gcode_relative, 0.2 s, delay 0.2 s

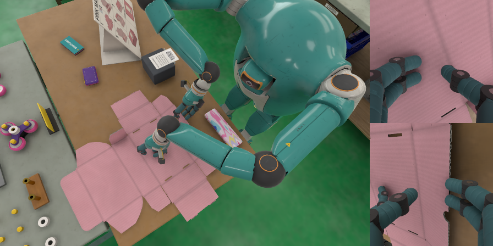R 413 -51 857, 46 4 -89, -89 -5 -46, 33, tips 0 -26 146, 12 25 147, -12 24 146. L 592 5 824, 30 -12 -95, 87 -37 33, 23, tips 0 21 145, 12 -20 146, -12 -20 146. Base. Camera 653 271 1678, -26 -32 -91, -84 54 5

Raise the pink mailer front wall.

T1 G91 G1 X-1.4 Y-2.1 Z7.2 A0.0 B0.0 C0.0 S19.7
T1 M100 (middle) 0.0 0.7 1.1
T2 G91 G1 X0.0 Y0.0 Z0.0 A0.0 B0.0 C0.0 S45.9
